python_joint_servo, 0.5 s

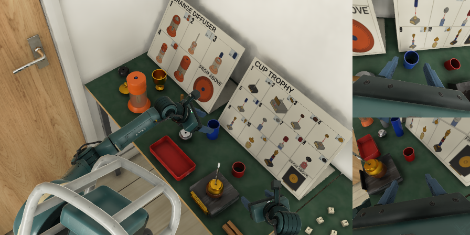R joints 29 30 -29 101 -122 66 -23, 534 -107 837, 43 60 -68, 81 -58 0, 71. L joints 46 26 -31 74 -127 60 -16, 670 185 853, 60 -40 -69, -56 -83 0, 67. Torso joints 346. Base. Camera -76 -254 2021, 48 37 -80, 61 -79 0
right.servo_j([0.502, 0.521, -0.509, 1.757, -2.126, 1.154, -0.394])
right.gripper.move(0.071)
left.servo_j([0.797, 0.453, -0.546, 1.284, -2.217, 1.051, -0.285])
left.gripper.move(0.067)
torso.move(0.346)
base.move(0.000, 0.000, 0.000)

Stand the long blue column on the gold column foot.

left.servo_j([0.834, 0.353, -0.582, 1.069, -2.219, 0.933, -0.380])
